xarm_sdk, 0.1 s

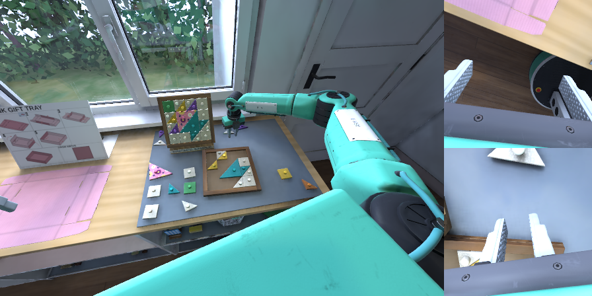R 671 -299 827, 0 0 -100, 1 -100 0, 28. L 441 480 1029, 0 0 -100, 0 -100 0, 110. Base. Head -21 49. Camera 127 -28 1404, 61 -24 -75, -36 -93 0
right.set_servo_cartesian([671.2, -299.0, 826.8, -179.8, 0.2, 0.4])
right.set_gripper_position(219)
left.set_servo_cartesian([440.6, 479.6, 1029.3, 179.8, 0.2, 0.1])
left.set_gripper_position(850)
base.move(0.0, 0.0, 0.0)
head.move(-20.9, 48.6)

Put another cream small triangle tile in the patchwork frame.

right.set_servo_cartesian([724.5, -313.2, 820.8, -180.1, -0.1, 0.5])
left.set_servo_cartesian([440.9, 480.1, 1028.9, 179.7, 0.2, 0.1])
base.move(0.0, 0.1, 0.0)
